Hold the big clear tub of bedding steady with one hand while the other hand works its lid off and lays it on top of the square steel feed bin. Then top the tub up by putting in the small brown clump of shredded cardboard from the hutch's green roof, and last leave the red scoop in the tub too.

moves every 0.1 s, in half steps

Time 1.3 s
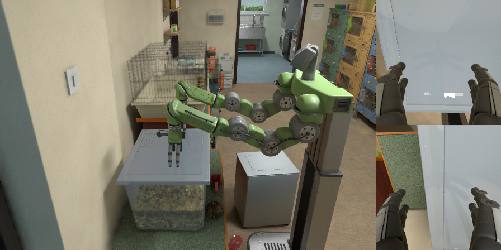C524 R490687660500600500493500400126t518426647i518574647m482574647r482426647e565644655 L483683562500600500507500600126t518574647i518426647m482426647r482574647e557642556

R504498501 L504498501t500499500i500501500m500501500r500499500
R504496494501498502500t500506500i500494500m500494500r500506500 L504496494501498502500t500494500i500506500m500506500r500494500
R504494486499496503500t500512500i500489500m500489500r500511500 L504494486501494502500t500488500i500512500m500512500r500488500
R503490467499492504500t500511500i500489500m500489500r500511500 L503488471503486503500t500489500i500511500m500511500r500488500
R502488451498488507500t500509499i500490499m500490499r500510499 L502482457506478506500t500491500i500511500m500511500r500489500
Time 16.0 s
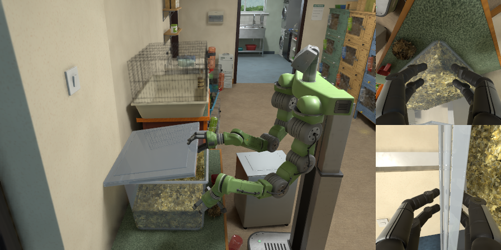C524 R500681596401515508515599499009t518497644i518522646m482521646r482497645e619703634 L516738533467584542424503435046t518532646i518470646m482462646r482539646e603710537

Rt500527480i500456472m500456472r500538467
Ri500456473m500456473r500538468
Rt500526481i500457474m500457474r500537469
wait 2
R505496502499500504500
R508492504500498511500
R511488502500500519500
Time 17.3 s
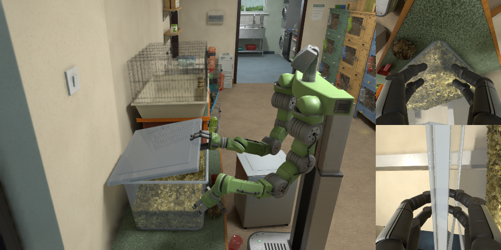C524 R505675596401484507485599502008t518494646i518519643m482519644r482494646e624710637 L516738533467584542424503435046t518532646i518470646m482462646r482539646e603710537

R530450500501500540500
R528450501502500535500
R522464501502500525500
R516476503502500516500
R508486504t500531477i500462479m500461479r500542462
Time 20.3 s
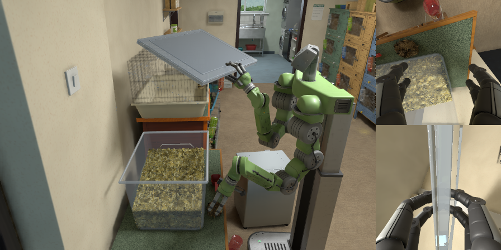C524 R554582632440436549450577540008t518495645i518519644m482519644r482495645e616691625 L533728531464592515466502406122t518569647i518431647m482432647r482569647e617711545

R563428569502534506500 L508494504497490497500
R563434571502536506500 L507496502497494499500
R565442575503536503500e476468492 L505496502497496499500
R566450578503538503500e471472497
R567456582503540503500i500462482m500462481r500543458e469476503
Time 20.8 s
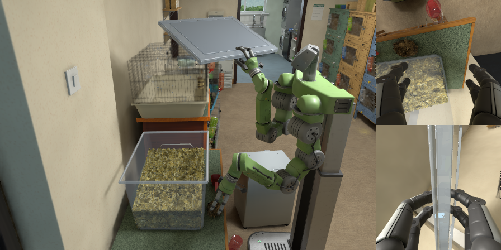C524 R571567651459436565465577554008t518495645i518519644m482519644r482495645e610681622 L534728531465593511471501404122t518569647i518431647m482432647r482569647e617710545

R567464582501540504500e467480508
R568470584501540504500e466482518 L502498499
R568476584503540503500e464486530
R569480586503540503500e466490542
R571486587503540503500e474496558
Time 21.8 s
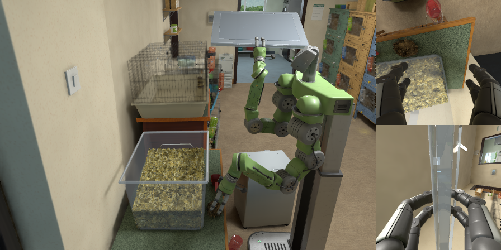C524 R607563697513437577507578562008t518495645i518519644m482519644r482495645e597679648 L534728531465593511471501404122t518569647i518431647m482432647r482569647e617711545

R536532549500518500500t500532475m500462482r500543457
hold
R501500497
hold
hold
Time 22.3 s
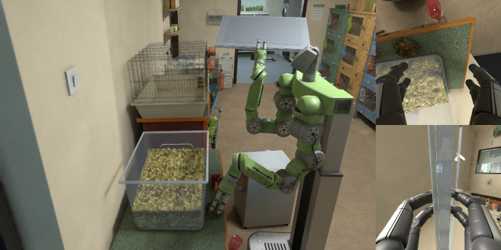C524 R612567703519439577512579560008t518495645i518520644m482520644r482496645e600682655 L534728531465593511471501404122t518569647i518431647m482432647r482569647e617711545

hold
R504498499505500496500
R503498497507500495500
Rt500532474i500462483r500543456 L501500497
L501500497
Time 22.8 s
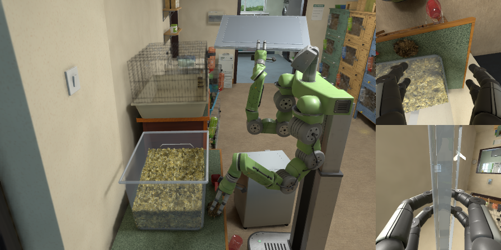C524 R611567702518438576513578561008t518495645i518520644m482520644r482496645e601683654 L534728531465593511471501404122t518569647i518431647m482432647r482569647e617711545

R501496497506500498500
hold
R510512511504504499500
R524544538498512501500
R531574557494518502500
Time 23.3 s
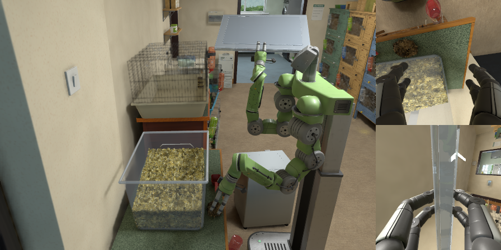C524 R613571705520438576516579560008t518496644i518520644m482520644r482496645e603687657 L534728531465593511471501404122t518569647i518431647m482432647r482569647e617711545

R530590561492518503500
R524596555492516503500
R519602546493514505500
R513604536495512504500
R509606531495512504500
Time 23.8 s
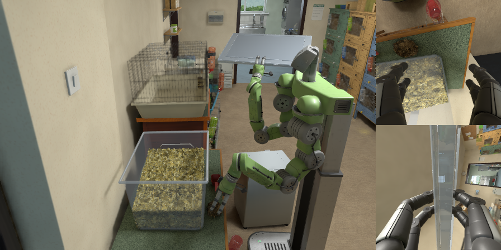C524 R618597719532445577521584550008t518496644i518520644m482520644r482496645e618705660 L534728531465593511471501404122t518569647i518431647m482432647r482569647e617711545

R506608528495510504500
R504610524497510503500
R502612518499510503500
R501612515498510501500
R500610513498510501500
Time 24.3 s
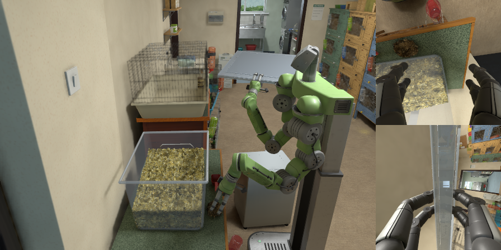C524 R619624725540450577522587545008t518496644i518520644m482520644r482496645e636717651 L534728531465593511471501404122t518569647i518431647m482432647r482569647e617711545

R500610511500512500500
R501612508500512500500
R503612508500514500500m500462482r500543455
R504612505503514501500
R505612502504514501500
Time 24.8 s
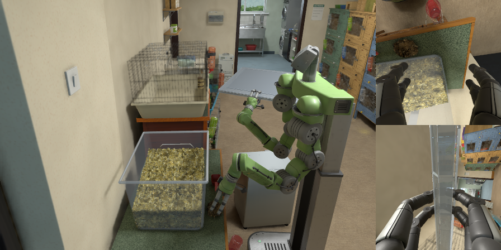C524 R619657727549454574526589539008t518496644i518520644m482520644r482496645e646721645 L534728531465593511471501404122t518569647i518431647m482432647r482569647e617711545

R506612500504514499500
R508612499502514499500
R509612497502512499500
R511612496503510501500
R513612493504510501500
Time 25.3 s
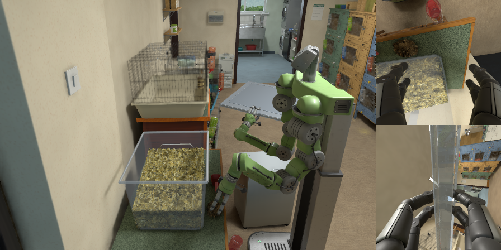C524 R621687727557454568529589536008t518496644i518520644m482520644r482496645e650723643 L534728531465593511471501404122t518569647i518431647m482432647r482569647e617711545

R514612493504508499500
R516610492502506499500
R519610489
R521610486500500500500
R524608485500498500500
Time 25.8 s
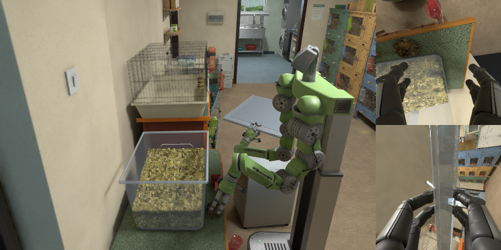C524 R625715725561455566529589534008t518496644i518520644m482520644r482496645e649725643 L534728531465593511471501404122t518569647i518431647m482432647r482569647e617711545

R526606482498494501500
R529606481498492501500
R532606478496490501500
R537604474496488501500
R539600473496488501500e501494504
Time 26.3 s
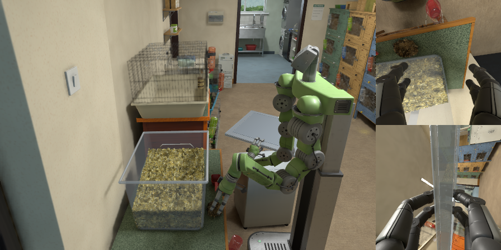C524 R631743720557459571525591532008t518496644i518520644m482520644r482496645e650726643 L534728531465593511471501404122t518569647i518431647m482432647r482569647e617711545

R543592472497488503500e499492504
R542578474497488503500
R537560478499490503500
R526538484500494500500
R514518491
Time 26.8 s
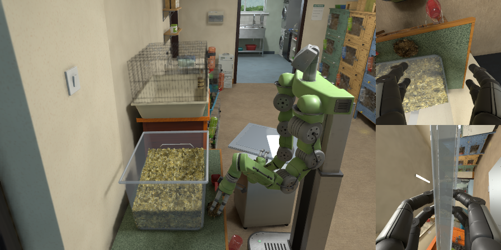C524 R641765713550465579518594530008t518496644i518520645m482520644r482496645e650725644 L534728531465593511471501404122t518569647i518431647m482432647r482569647e617710545

R508506497502498499500
hold
hold
R502496499503502497500t500532474m500462484r500543454
hold
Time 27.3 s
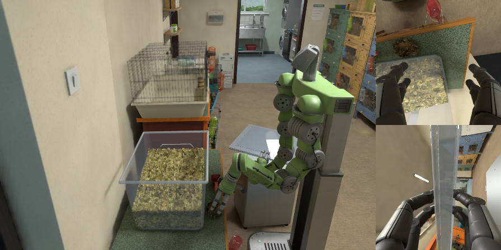C524 R642767713550466580517594529008t518496644i518520645m482520644r482496645e651725644 L534728531465593511471501404122t518569647i518431647m482432647r482569647e617710545

hold
R502500499 L502502499
R502508499e502510499 L502510499e500514500
R502522499e504526499 L502524499e500528500
R502536499505500496500e504540499 L502538499e500542500
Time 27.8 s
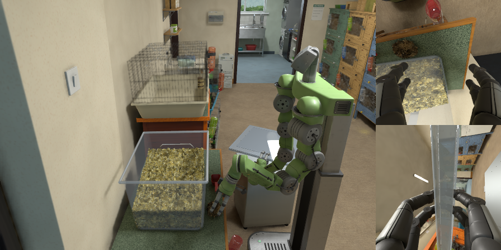C524 R642769713550467580517594528008t518496644i518520645m482520645r482497645e651728644 L534730531465593511471501404122t518569647i518431647m482432647r482569647e617713545

R500546500e496546501 L502550499e500550500
R501556502e487548505 L502558499e503556501
R503558501e486548507 L500558500e504554501
R502552499e491546503 L499552498e503550501
R502546499e498546501 L502550499e502548499
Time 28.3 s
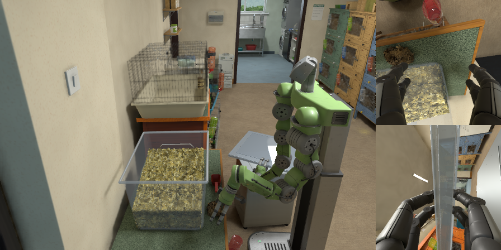C524 R642784713550466580518594529008t518496644i518520645m482520645r482497645e649741645 L534745531465593511471501404122t518569647i518431647m482432647r482569647e618727545

R502544499e500546500 L502546499e502548499
R502542499e500546500 L502544499e500548500
R500542500e502546499 L502544499e500548500
R501544502e500546500 L502546499e500548500
R503540501e503544497 L502542499e500546500
